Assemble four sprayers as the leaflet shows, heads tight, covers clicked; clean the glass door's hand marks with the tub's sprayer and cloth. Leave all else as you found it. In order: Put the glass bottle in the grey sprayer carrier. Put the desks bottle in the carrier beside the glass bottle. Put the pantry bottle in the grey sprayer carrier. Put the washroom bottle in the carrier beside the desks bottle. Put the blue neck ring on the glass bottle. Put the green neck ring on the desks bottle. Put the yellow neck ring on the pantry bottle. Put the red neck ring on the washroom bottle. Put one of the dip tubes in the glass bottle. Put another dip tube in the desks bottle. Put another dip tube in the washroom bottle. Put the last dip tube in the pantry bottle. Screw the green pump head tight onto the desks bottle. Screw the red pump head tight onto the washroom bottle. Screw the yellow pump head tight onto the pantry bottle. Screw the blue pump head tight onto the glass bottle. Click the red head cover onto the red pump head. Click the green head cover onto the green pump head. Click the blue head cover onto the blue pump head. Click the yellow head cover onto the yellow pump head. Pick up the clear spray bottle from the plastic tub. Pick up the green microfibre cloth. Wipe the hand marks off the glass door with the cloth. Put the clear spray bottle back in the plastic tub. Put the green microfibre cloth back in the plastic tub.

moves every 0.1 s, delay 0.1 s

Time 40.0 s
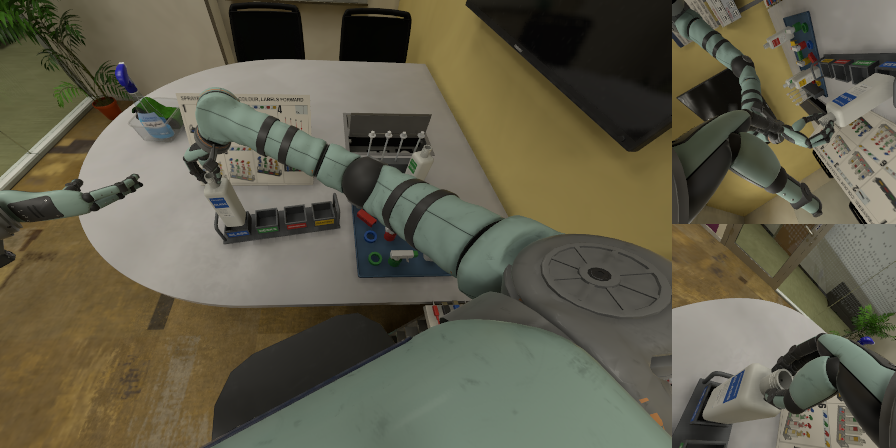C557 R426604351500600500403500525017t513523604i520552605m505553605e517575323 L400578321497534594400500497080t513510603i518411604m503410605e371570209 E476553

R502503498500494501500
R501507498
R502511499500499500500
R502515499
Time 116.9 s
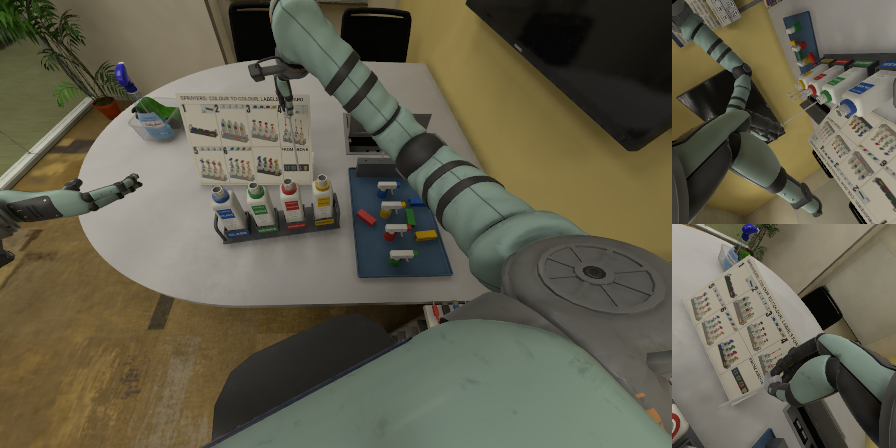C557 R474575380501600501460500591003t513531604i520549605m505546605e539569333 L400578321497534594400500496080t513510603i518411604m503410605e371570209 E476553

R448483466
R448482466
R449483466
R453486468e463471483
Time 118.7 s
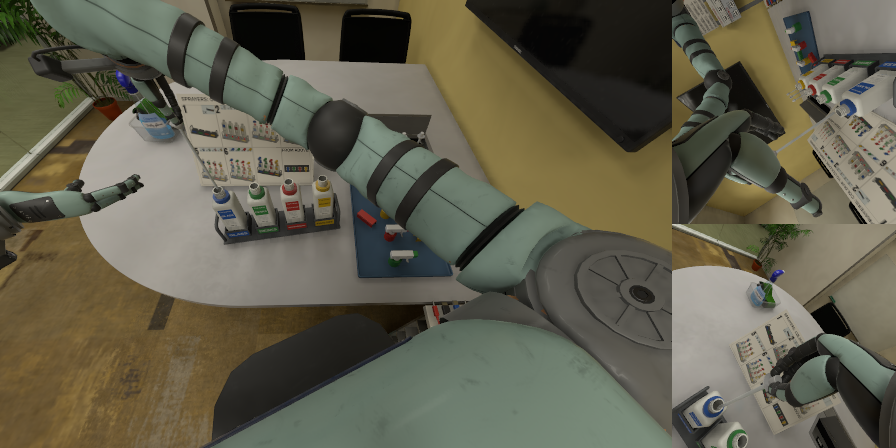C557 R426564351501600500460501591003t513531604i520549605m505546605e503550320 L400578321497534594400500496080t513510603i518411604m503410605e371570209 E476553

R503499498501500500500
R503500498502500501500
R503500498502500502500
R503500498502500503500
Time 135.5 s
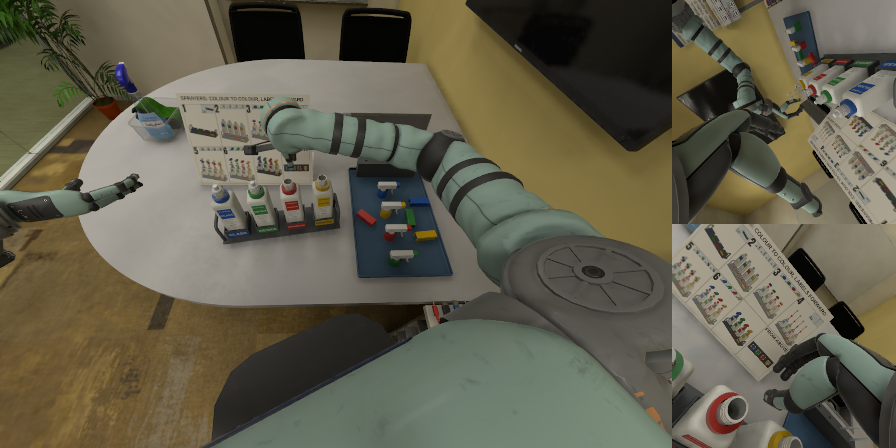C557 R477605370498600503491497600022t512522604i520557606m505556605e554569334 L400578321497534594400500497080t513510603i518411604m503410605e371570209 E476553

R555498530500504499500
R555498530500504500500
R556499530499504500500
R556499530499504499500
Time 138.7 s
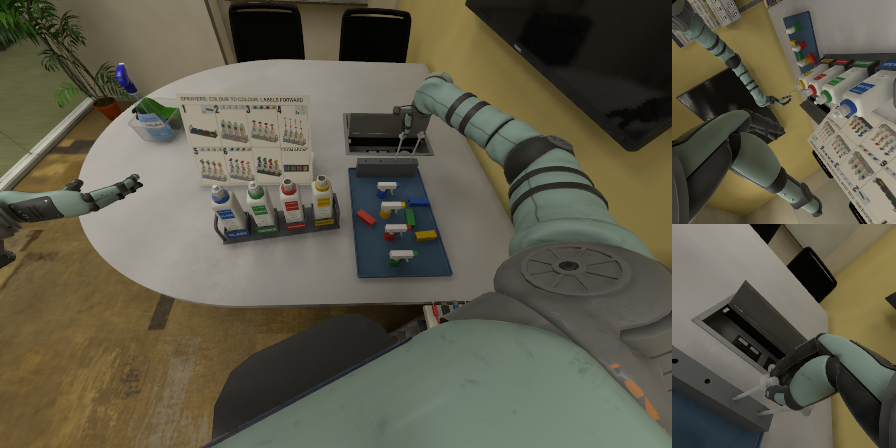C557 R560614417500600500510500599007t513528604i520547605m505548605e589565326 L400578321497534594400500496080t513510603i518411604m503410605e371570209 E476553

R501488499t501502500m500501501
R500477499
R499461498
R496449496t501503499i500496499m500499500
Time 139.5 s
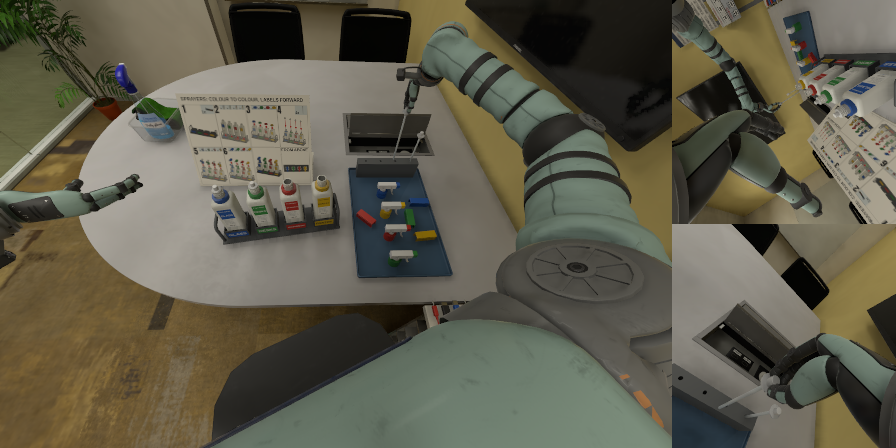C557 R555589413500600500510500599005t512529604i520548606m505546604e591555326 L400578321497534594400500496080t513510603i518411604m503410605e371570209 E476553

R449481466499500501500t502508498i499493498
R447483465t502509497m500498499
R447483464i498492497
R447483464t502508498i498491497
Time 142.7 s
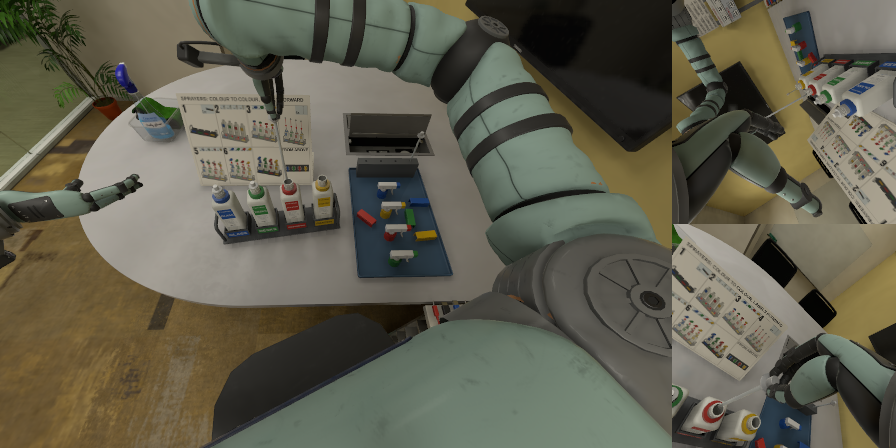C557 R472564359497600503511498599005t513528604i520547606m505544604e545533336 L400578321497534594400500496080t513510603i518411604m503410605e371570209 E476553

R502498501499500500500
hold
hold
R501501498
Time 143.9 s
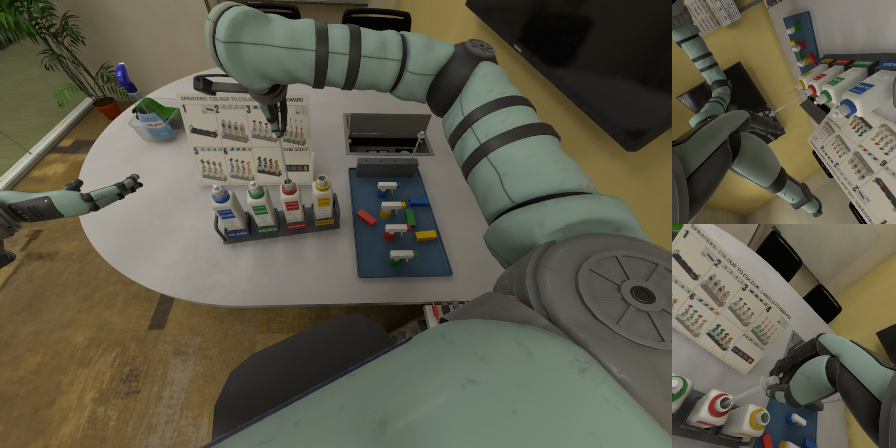C557 R472576359498600500511500599005t513528604i520547606m505544604e545540337 L400578321497534594400500496080t513510603i518411604m503410605e371570209 E476553

R502541499
R501541499
R501540499
R502537499
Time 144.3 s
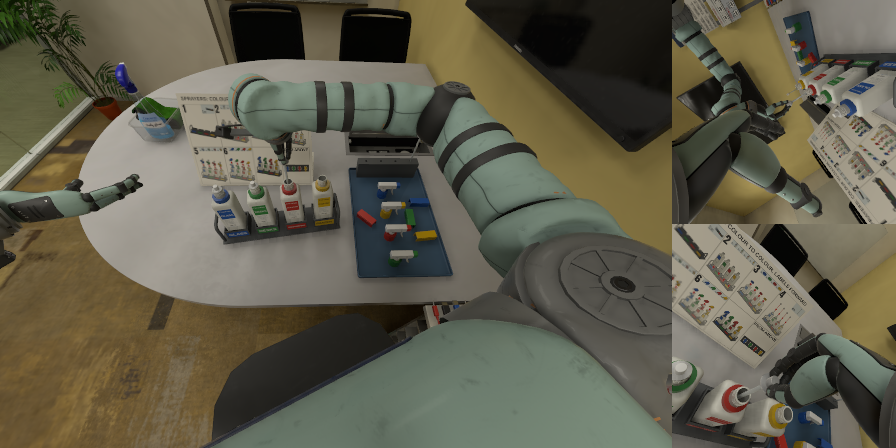C557 R472595359499600500511500599005t513528604i520547606m505544604e545553337 L400578321497534594400500496080t513510603i518411604m503410605e371570209 E476553

R502532499
R502520499
R501509499t501504499i499496499
Rt500501500i500499500
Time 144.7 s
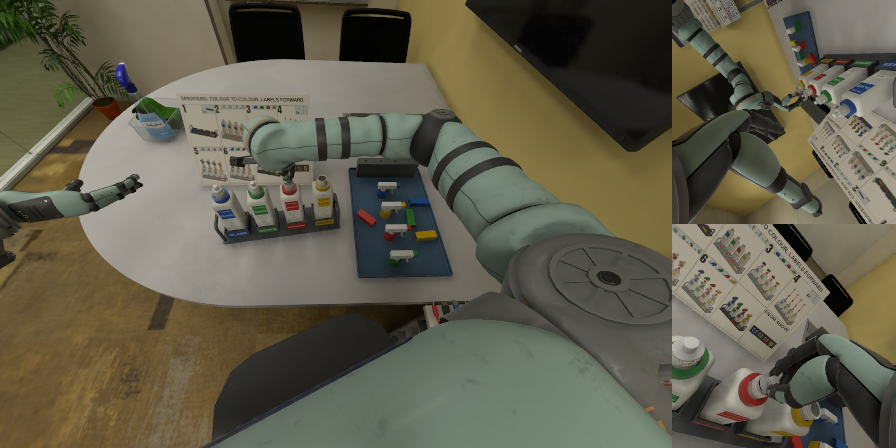C557 R472609359498600500511500599005t513528604i520547606m505544604e546562336 L400578321497534594400500496080t513510603i518411604m503410605e371570209 E476553

Rt500499500i500501500
Rt500498500i500501500m500502500
Rt500498500i500502500m500503500
Rt500497500i500503500m500504500
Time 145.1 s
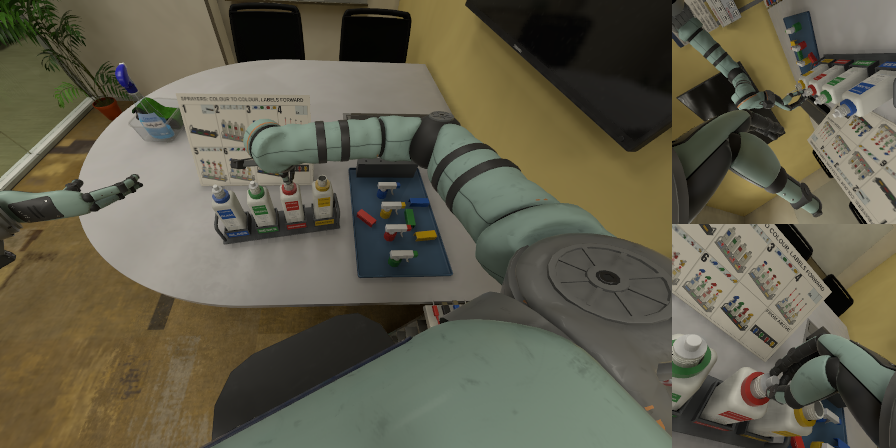C557 R472610359498600500511500599007t512527605i521548606m505545604e545562336 L400578321497534594400500496080t513510603i518411604m503410605e371570209 E476553

Rt500495500i500507500m500508501
Rm500508501
Rt500498500m500507501
hold
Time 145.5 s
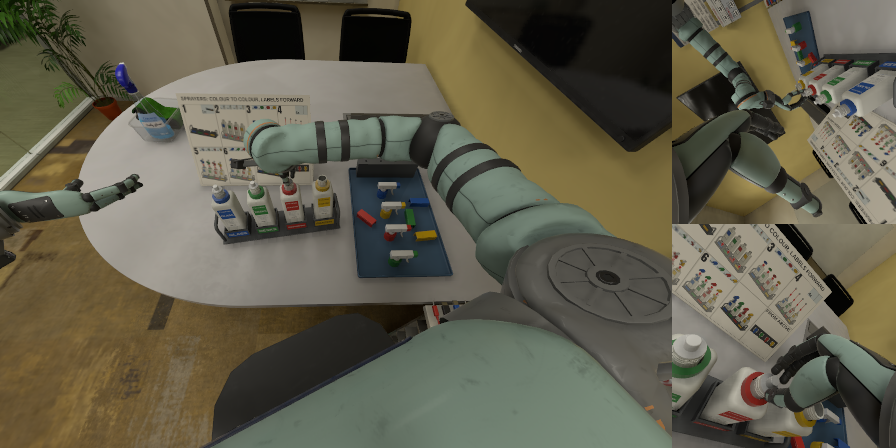C557 R472610359498600500511500599017t512523605i521554606m505552605e545562336 L400578321497534594400500496080t513510603i518411604m503410605e371570209 E476553

hold
Ri499501499m500501500
hold
hold
hold
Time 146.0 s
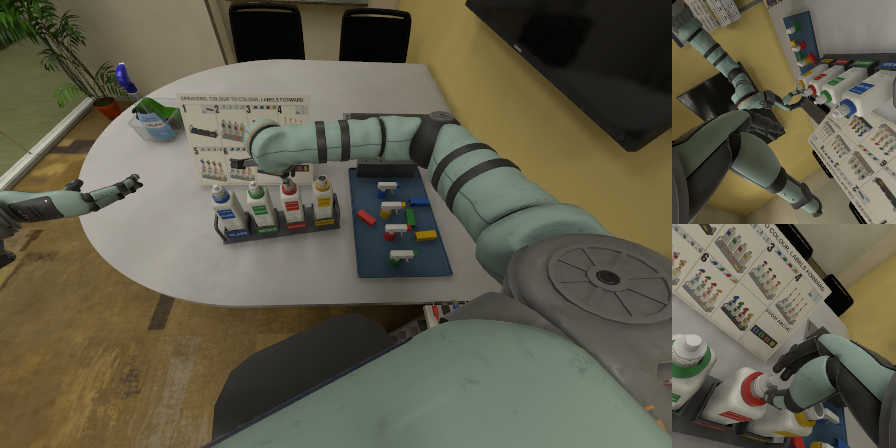C557 R472610359498600500511500599021t512522605i520556605m505556605e545562336 L400578321497534594400500496080t513510603i518411604m503410605e371570209 E476553

hold
R505493501
R512488505
R525486513
R538488521
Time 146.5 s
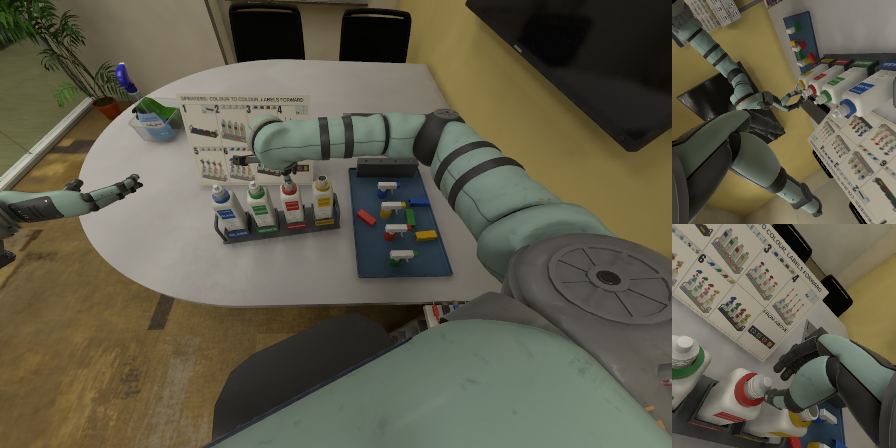C557 R474608360498600500511500599021t512522605i520557605m505556605e548561336 L400578321497534594400500496080t513510603i518411604m503410605e371570209 E476553

R550493527
R556496530
R558498532500500499500
R558499532
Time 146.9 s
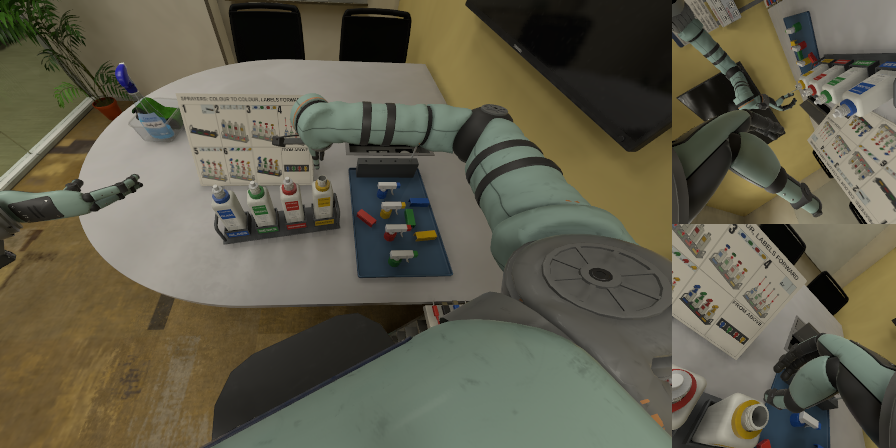C557 R494605372498600500511500599021t512522605i520557605m505556605e567558335 L400578321497534594400500497080t513510603i518411604m503410605e371570209 E476553

R558499531
R558498531
R558498532
R558498532
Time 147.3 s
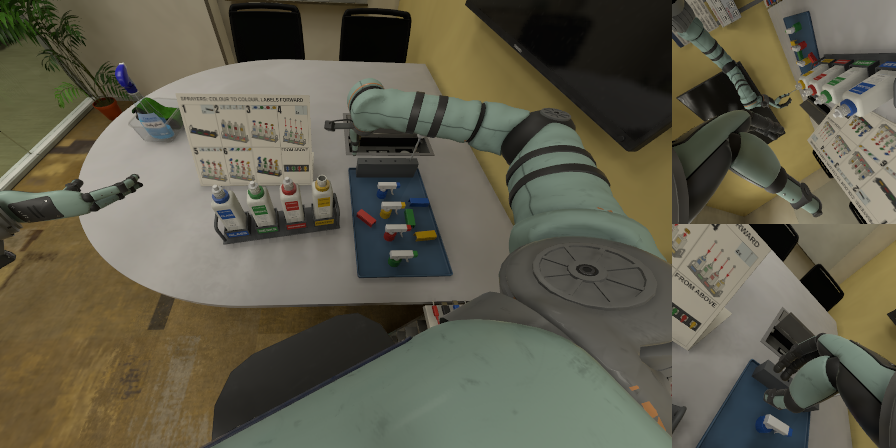C557 R520605386499600500511500599021t512522605i520557605m505556605e585556329 L400578321497534594400500497080t513510603i518411604m503410605e371570209 E476553

R557499532
R557499532
R558500531
R557502530
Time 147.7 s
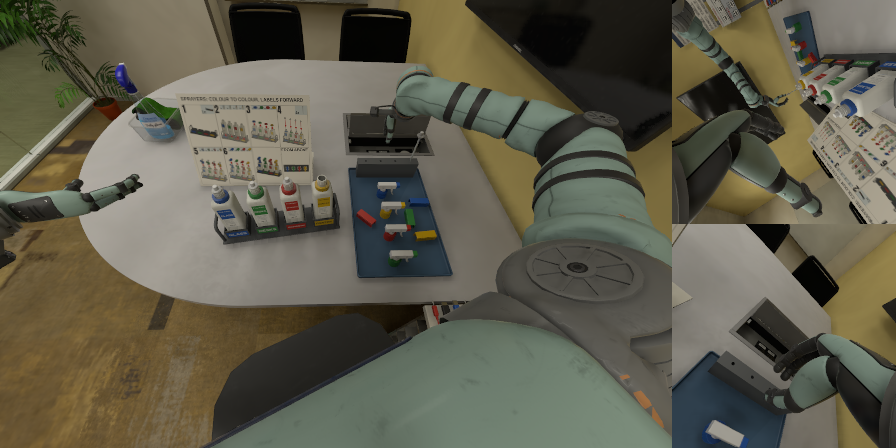C557 R545605401499600500511500599021t512523605i520557605m505556605e595554324 L400578321497534594400500497080t513510603i518411604m503410605e371570209 E476553

R554504530501500499500
R549506527
R537505520
R523503512
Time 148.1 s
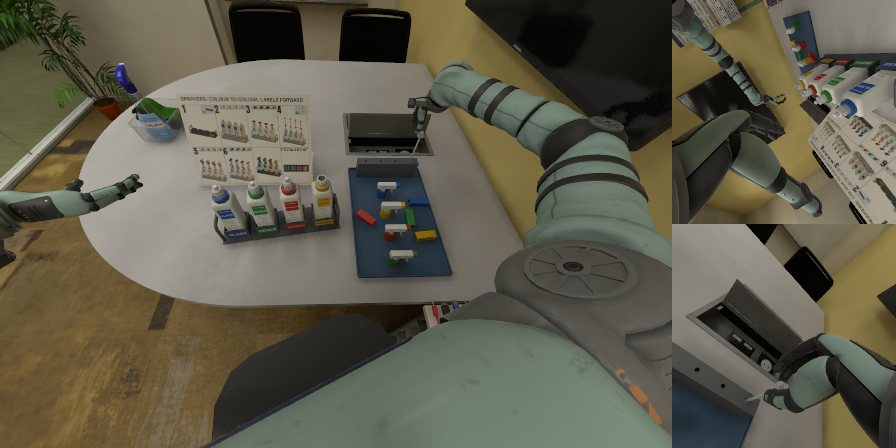C557 R570607415499600500510500599021t512523605i520557605m505556605e596555323 L400578321497534594400500496080t513510603i518411604m503410605e371570209 E476553

R510501505
hold
hold
hold
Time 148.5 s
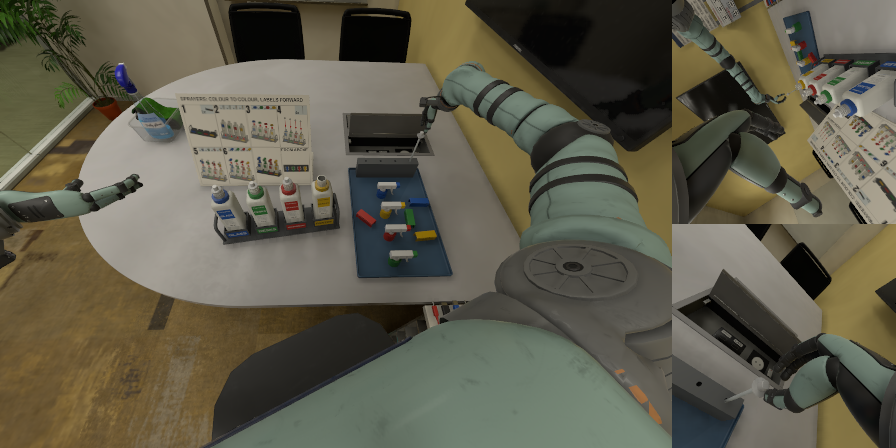C557 R576609419499600500510500599021t512523605i520557605m505556605e594557324 L400578321497534594400500496080t513510603i518411604m503410605e371570209 E476553

hold
hold
R499498499
R498498499
hold
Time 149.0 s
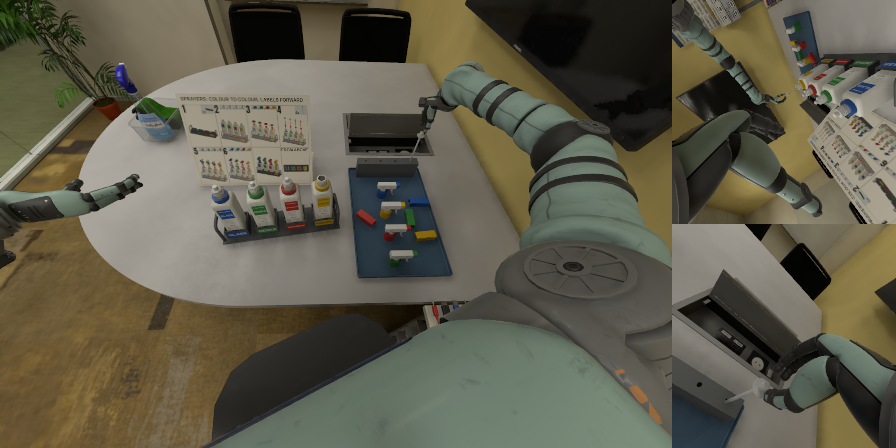C557 R576608419500600500511500599021t512523605i520557605m505556605e594557324 L400578321497534594400500496080t513510603i518411604m503410605e371570209 E476553

hold
hold
R500503499
R501509499
R500511499
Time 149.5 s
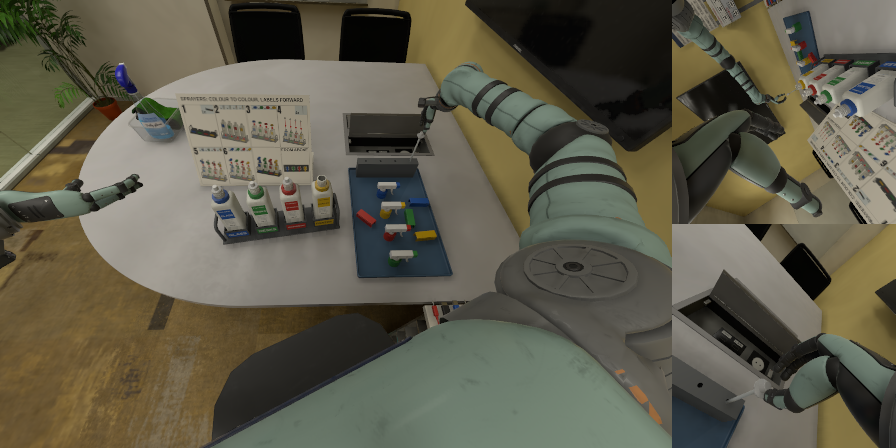C557 R576609419500600500511500599021t512523605i520557605m505556605e594557324 L400578321497534594400500496080t513510603i518411604m503410605e371570209 E476553

R499510499t500504500i500499500m500498500
R500505498t500506500i500496500m500496500
R501500498m500496500
Rt500505500i500496500m500495500
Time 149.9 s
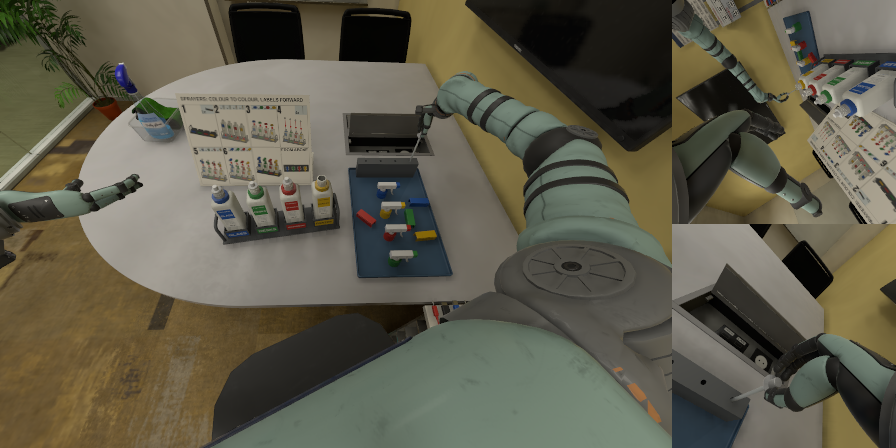C557 R575614419500600500511500599019t512524605i520556605m505555605e593559324 L400578321497534594400500496080t513510603i518411604m503410605e371570209 E476553

R500498499t500505500i500496500m500495500
Rt500505500i500496500m500495500
Rt500505500i500496500m500495500
Rt500500499i500501500m500497500
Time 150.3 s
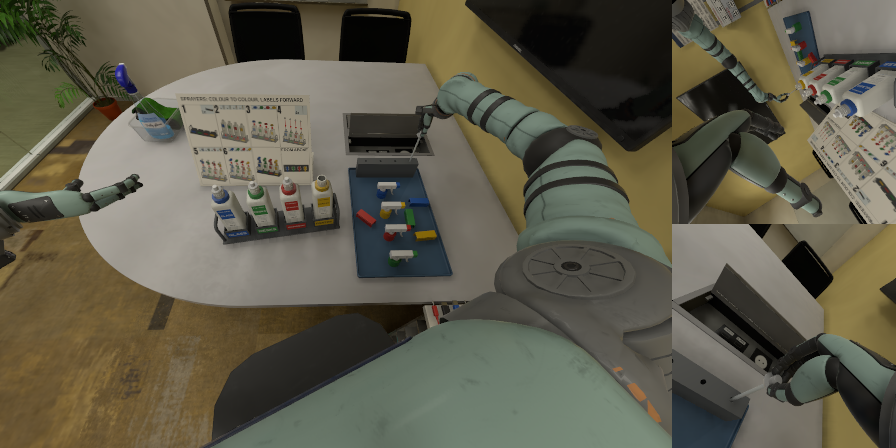C557 R576614419500600500511500599007t513530605i520551605m505549605e593559324 L400578321497534594400500496080t513510603i518411604m503410605e371570209 E476553

Rt501505498i500499499m500499499
Rt501510496i499497498m500498498
R500497499t501509497i499496499
R500489499
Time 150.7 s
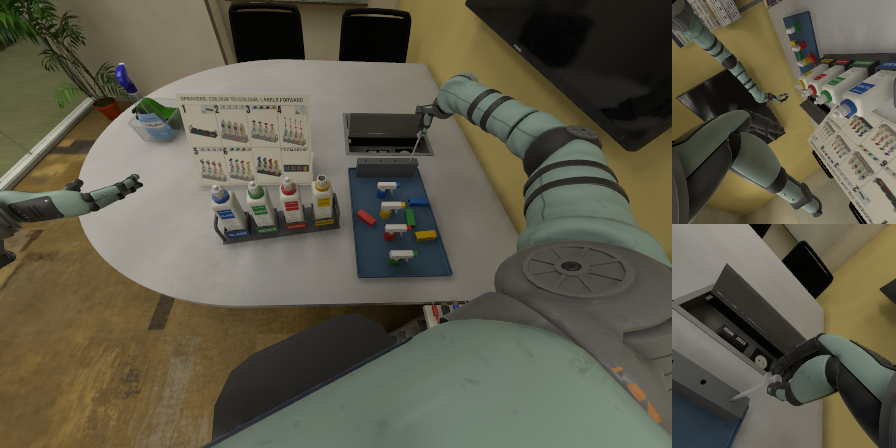C557 R576614419500600500511500599006t513531605i520551605m505548605e593559324 L400578321497534594400500496080t513510603i518411604m503410605e371570209 E476553

R500478498t500507498
R499464497
R495453495e504477500
R485454489
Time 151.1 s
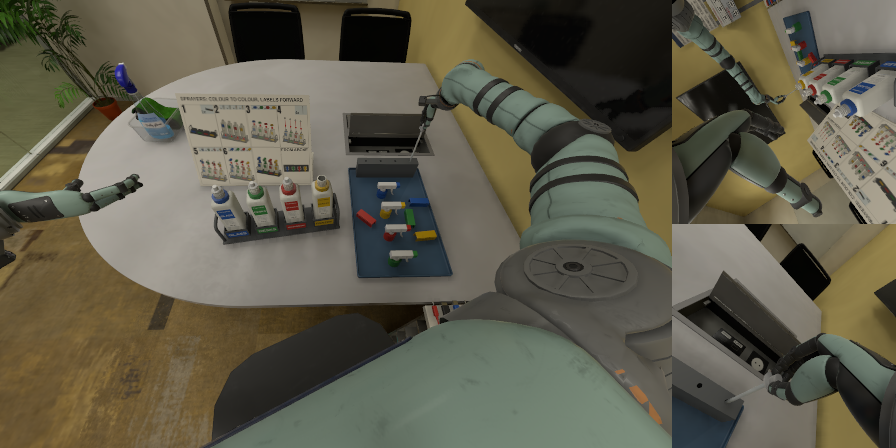C557 R575605418500600500511500599004t513532604i520551605m505548605e594555324 L400578321497534594400500496080t513510603i518411604m503410605e371570209 E476553

R474460482t501508497i499495498m500497498
R464467475499500500500t501509497m500496498
R457473469i499494498
R454476467t501510497
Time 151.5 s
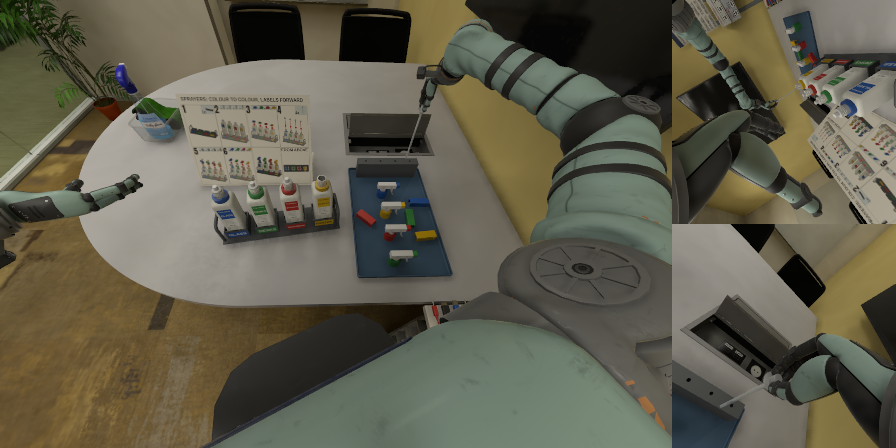C557 R565588412500600501511499599004t513532604i520551605m506548604e598546322 L400578321497534594400500496080t513510603i518411604m503410605e371570209 E476553

R452476467
R453476468499500500500
R453477467
R452477467
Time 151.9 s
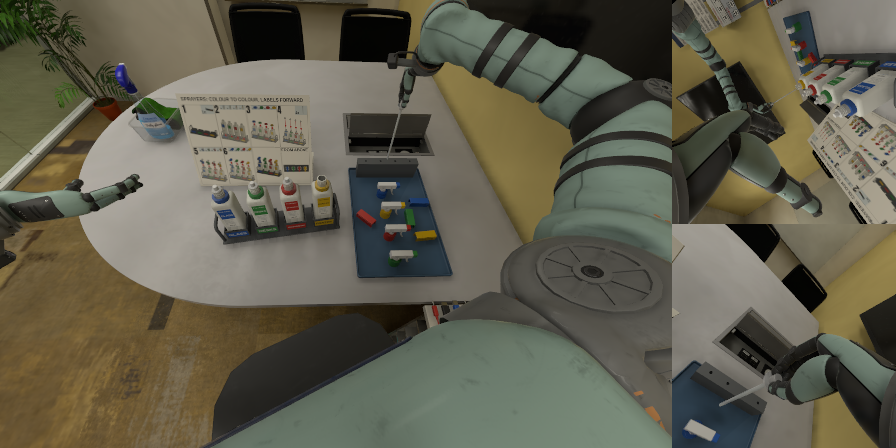C557 R544577397500600501511499599004t513533604i520551605m506548605e596541323 L400578321497534594400500496080t513510603i518411604m503410605e371570209 E476553

R452476467500500499500
R453476467
R453478467
R452481467
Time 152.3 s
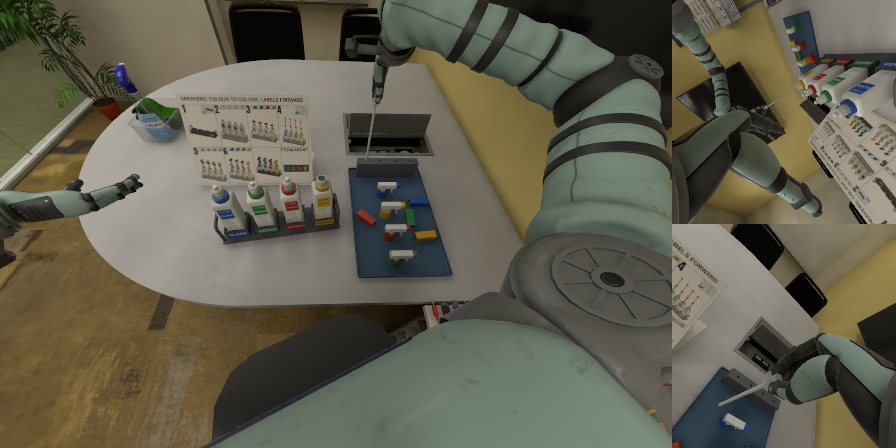C557 R526569385501600501511499599004t513533604i520551605m506548604e588537328 L400578321497534594400500496080t513510603i518411604m503410605e371570209 E476553

R452485466
R455492468
R460499472
R472502480
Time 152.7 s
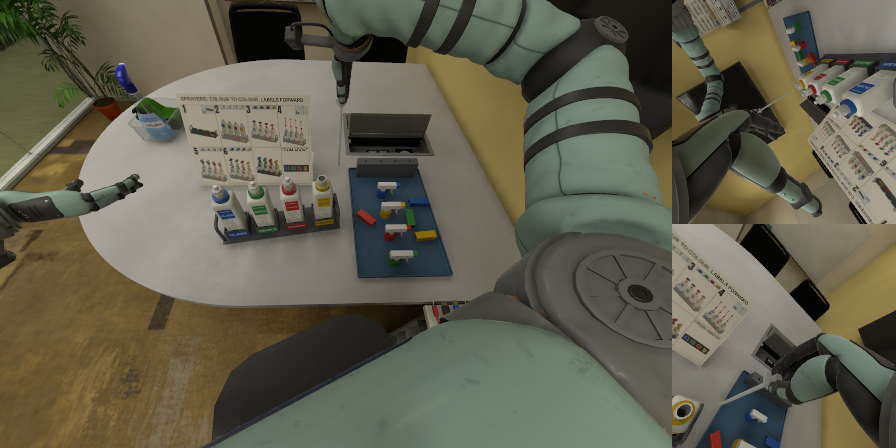C557 R502562369502600501511499599004t513533604i520551605m506548604e573530333 L400578321497534594400500496080t513510603i518411604m503410605e371570209 E476553

R485503488
R495502494
Rt500506498i499496499m499498500
hold
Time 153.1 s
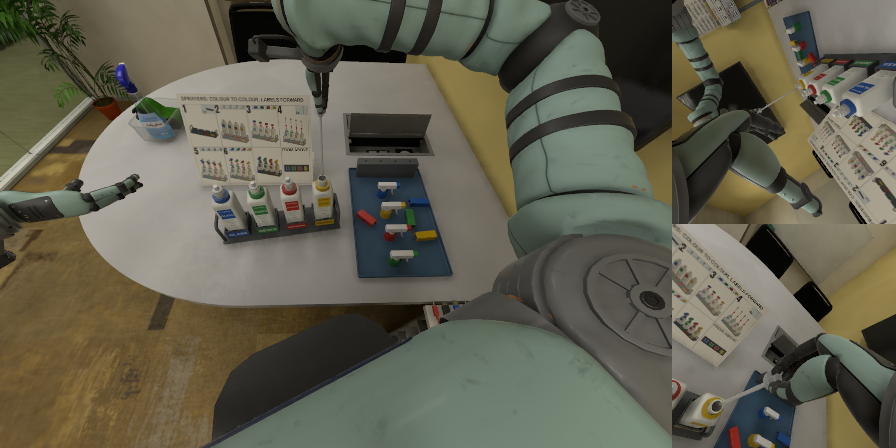C557 R494563363502600501511499599004t513533604i520551605m506548604e565528334 L400578321497534594400500496080t513510603i518411604m503410605e371570209 E476553

hold
Rm500498499
hold
hold
